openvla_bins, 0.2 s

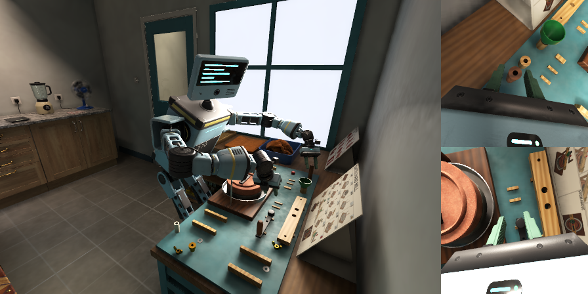R 231 207 920, 33 70 63, 84 9 -54, 38. L 564 123 1238, -4 93 -36, -100 -3 3, 42. Base. Camera 651, 1 -94 -35

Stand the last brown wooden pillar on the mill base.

128 128 128 128 128 128 87 128 129 129 128 128 128 4 128 128 128
